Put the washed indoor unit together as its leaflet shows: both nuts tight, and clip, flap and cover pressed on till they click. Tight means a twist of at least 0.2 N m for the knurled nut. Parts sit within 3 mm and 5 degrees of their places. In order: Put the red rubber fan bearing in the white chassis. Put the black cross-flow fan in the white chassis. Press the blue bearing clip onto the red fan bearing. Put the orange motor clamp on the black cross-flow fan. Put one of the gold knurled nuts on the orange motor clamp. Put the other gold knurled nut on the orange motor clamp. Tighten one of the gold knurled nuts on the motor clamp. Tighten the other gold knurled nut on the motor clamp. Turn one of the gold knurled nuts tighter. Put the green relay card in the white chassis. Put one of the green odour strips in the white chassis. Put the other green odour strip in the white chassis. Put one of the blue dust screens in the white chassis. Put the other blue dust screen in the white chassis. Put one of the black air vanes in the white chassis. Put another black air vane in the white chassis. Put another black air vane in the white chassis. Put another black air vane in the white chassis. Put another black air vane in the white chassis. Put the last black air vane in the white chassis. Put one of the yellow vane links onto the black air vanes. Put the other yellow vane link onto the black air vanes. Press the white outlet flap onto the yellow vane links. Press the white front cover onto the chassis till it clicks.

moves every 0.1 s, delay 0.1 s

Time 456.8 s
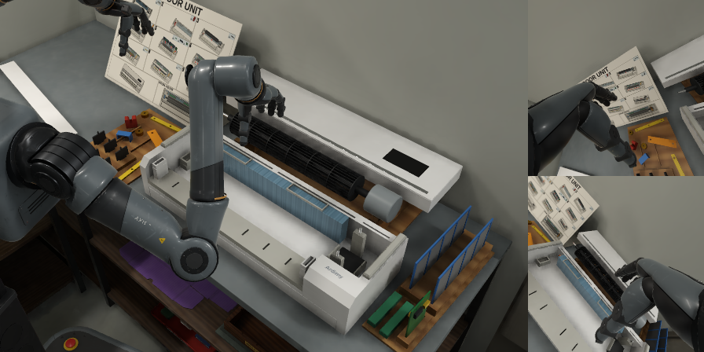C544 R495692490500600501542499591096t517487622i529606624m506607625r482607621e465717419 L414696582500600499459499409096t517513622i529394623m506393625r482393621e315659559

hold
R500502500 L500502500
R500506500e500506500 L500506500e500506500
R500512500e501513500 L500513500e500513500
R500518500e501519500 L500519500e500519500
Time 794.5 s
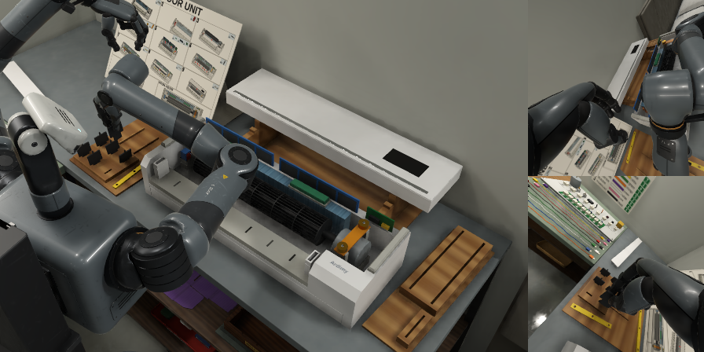C544 R402736543503600498422504563000t516540623i524555625m506555624r487542557e484714476 L415684557501600502402502481035t517479624i526427625m506427624r487459566e326693529

R549508481
R549508481500500500500
R549508479500499501500e535509466
R548508478
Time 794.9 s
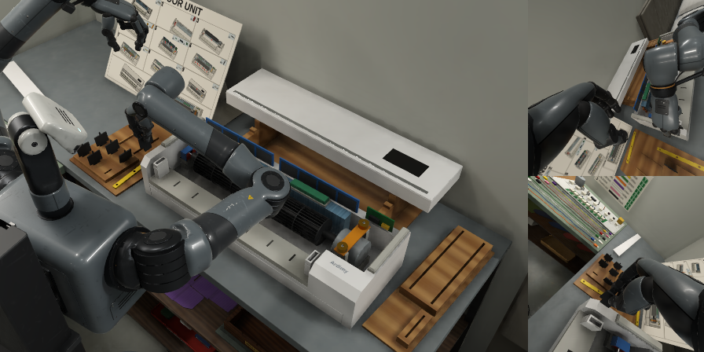C544 R423739534502600500422502562000t516540623i524555625m506555624r487542557e501721464 L415684557501600502402502481035t517479624i526427625m506427624r487459566e326693529

R547508477
R546508476500500501500
R546508475
R545507473
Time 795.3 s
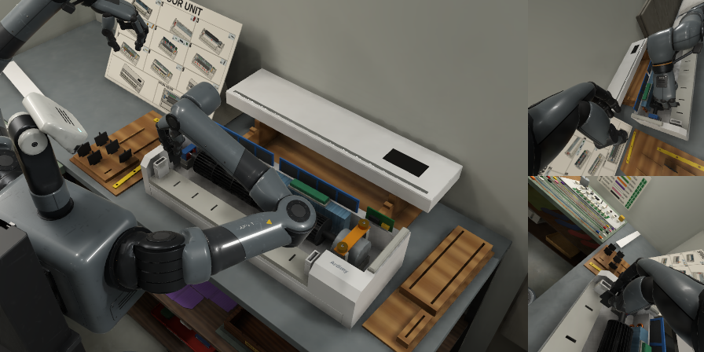C544 R444742524501600501422500562000t516540623i524555625m506555624r487542557e514725447 L415684557501600502402502481035t517479624i526427625m506427624r487459566e326693529

R545507471500499500500
R544508470500499501500
R542508469
R541507468
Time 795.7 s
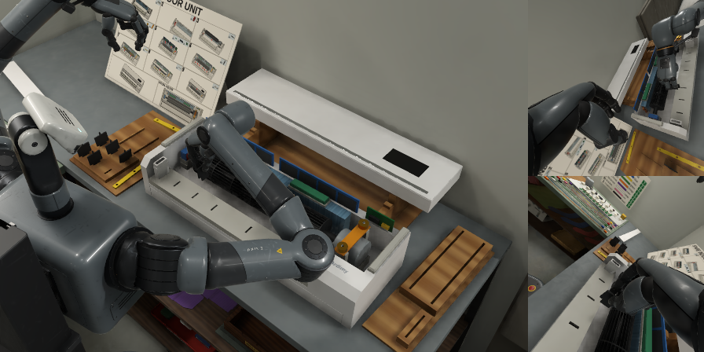C544 R463745511500600502421499562000t516540623i524555625m506555624r487542557e522727425 L415684557501600502402502481035t517479624i526427625m506427624r487459566e326693529

R540507466500499501500
R539507465
R539507464e497483446
R538507463499500501500
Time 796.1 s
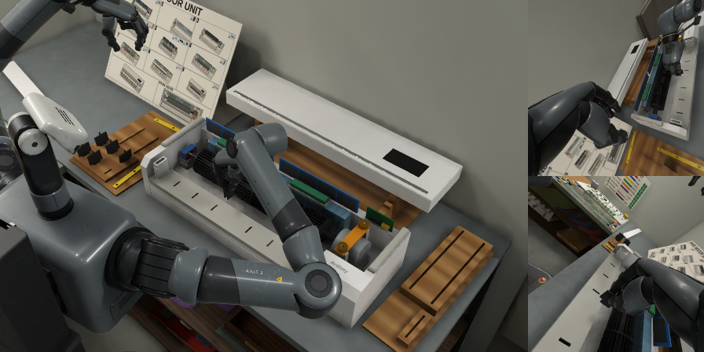C544 R480748496499600503421497561000t516540623i524555625m506555624r487542557e524724402 L415684557501600502402502481035t517479624i526427625m506427624r487459566e326693529

R538507462500500501500t505524489i499485494m500489495r500501499
R537507462
R536507463499499501500e486493464
R537507463499499501500e486512469
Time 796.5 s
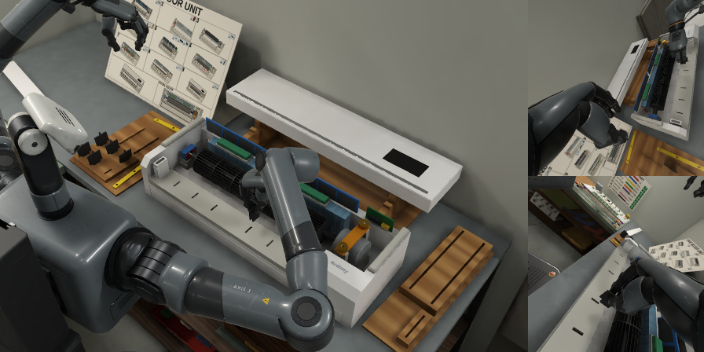C544 R496750480498600504421496561000t517540623i524555625m506555624r486543556e519714380 L415684557501600502402502482035t517479624i526427625m506427624r487459566e326693529

R538508462500500501500e485523473
R537508463e485523477 Le500499499
R532508469e488517483
R523509477499500500500e491510488
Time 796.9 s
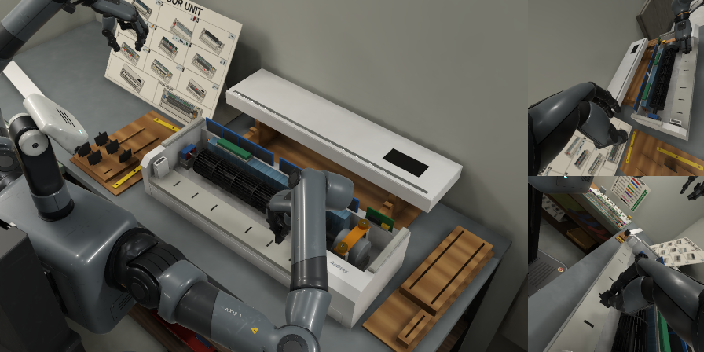C544 R512753464496600505421494560000t517540623i524555625m506555624r486543556e512723368 L415684557501600502402502481035t517479624i526427625m506427624r487459566e326693529

R512508487
R505505496
hold
R500501500
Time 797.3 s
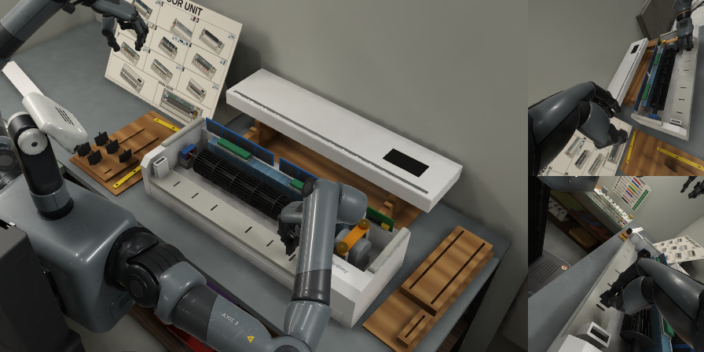C544 R516756459496600504420494560000t517540623i524555625m506555624r486543556e509726365 L415684557501600502402502481035t517479624i526427625m506427624r487459566e326692529

hold
hold
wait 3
R502505498501500501500
R503509497502500502500
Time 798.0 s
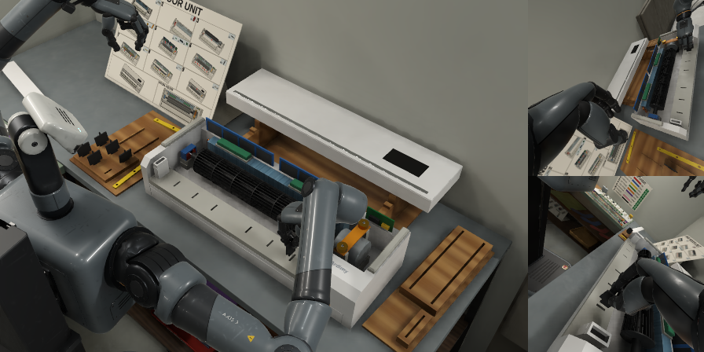C544 R516756459496600504420495560000t517540623i524555625m506555624r486543556e509726365 L415684557501600502402502481035t517479624i526427625m506427624r487459566e326692529

R502508498
R501505501
R500503502
R499502502
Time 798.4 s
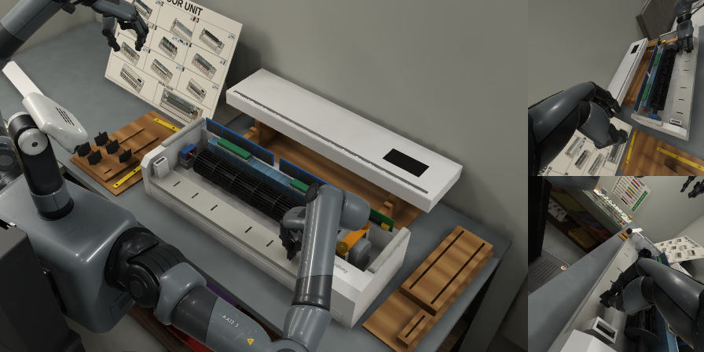C544 R517759459495600505421492560000t517540623i524555625m506555624r486543556e509728364 L415684557501600502402502481035t517479624i526427625m506427624r487459566e326692529

R499503502
R499503501
R500502500
R500503499
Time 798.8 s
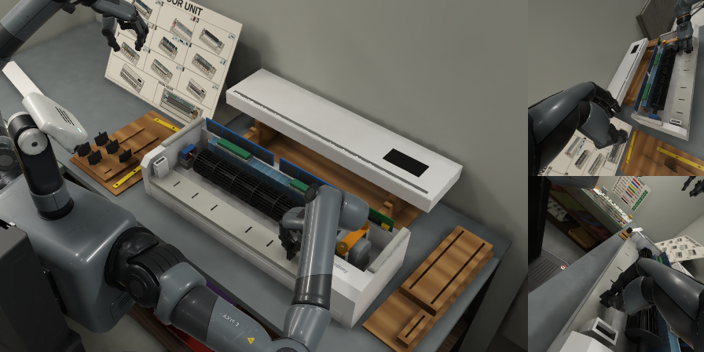C544 R517761459495600505421492560000t517540623i524555625m506554624r486543556e509728364 L415684557501600502402502481035t517479624i526427625m506427624r487459566e326692529

R500508499
R500511500
R500508500t503524489i499485493m500490495
hold
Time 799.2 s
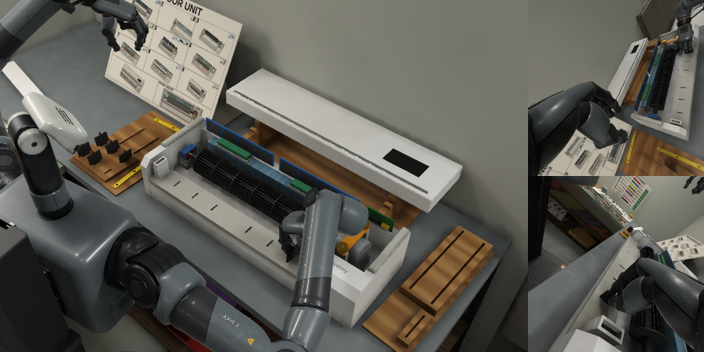C544 R517764459494600505421492560000t517540623i524555625m506555624r486543556e508729364 L415684557501600502402502481035t517479624i526427625m506427624r487459566e326692529

hold
Rt502513496i499492497m500495498 L497514501500505500500t500494499i499506500m500505500
Rt501500500i500500501m500499500 L494529501500510501500
Rt500499500i500501500m500501500 L492541502500514502500t500494500i499506500m500505500
